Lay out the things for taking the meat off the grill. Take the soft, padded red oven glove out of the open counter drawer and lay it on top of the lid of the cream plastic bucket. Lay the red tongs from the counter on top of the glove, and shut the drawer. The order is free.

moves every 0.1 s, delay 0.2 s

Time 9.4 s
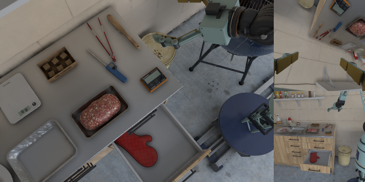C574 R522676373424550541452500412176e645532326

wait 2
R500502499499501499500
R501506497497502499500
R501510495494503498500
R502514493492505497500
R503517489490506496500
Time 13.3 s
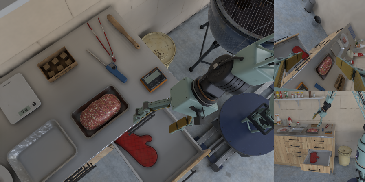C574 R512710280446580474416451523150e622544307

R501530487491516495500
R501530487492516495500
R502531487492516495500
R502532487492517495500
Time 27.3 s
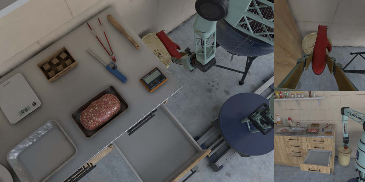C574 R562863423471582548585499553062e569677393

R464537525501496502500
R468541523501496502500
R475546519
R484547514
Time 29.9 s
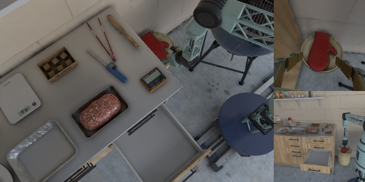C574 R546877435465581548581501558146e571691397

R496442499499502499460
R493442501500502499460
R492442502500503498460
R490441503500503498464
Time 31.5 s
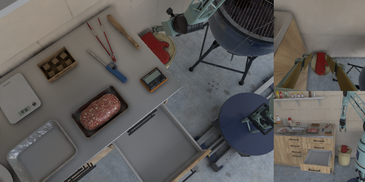C574 R527779436471582549586500551072e585601378

R472451490500500501500
R466455485501500501500
R462460481501500501500
R457469476502499501500
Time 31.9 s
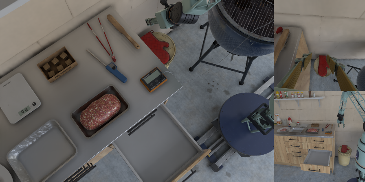C574 R515760432470582549586501551072e589587368

R454475474
R453481472502500501500
R451485471
R452488470502500501500
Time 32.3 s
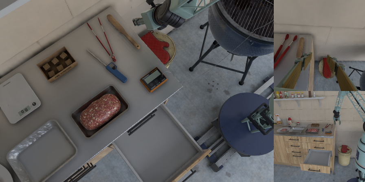C574 R496750421470581551586500551072e586585357

R451488469502501502500
R451490468
R451491468501501502500
R451491469502501502500
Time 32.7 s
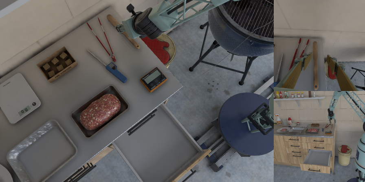C574 R478746409470580552587500549072e579590346

R453491470502501501500
R462494475501501501500
R472496483
R485497491500500502500
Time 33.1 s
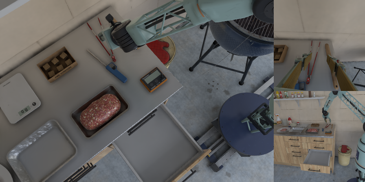C574 R459743397472580554588499547072e571599336

hold
hold
hold
R498510505
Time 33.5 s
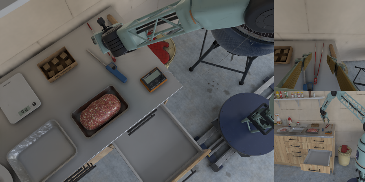C574 R456742395472579554589500547072e570601335

R495521510
R492535513
R492541513501499501500
R494540510
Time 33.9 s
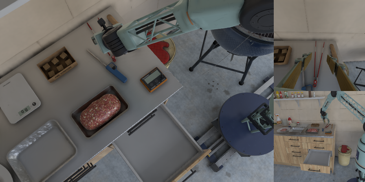C574 R454752399472579554589500546072e567607337

R496537507
R498527504
R499519501
R499510500
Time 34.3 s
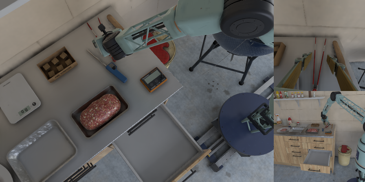C574 R452766402471579554588500547072e562618339

hold
hold
R501500500500500500460
R500500500500500500460
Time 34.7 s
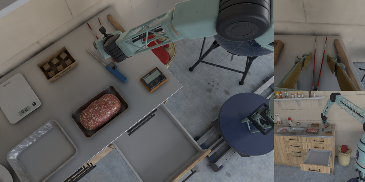C574 R452767401470579554588500547072e561620340

R500500500500500500460
R500500500500500500460
R500500500500500500460
R500500500500500500490
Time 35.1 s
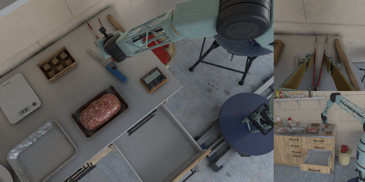C574 R452767401471579554588500547035e561620340

R500500500500500500490
R500500500500500500494
R500500500500500500491
R500500500500500500491
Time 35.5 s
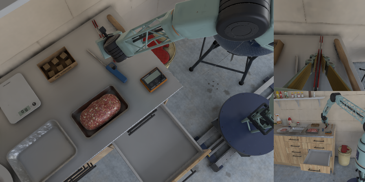C574 R452767401470579554588500547018e561620340

R500499500500500500494
R500499500500500500494
R500499500500500500494
hold
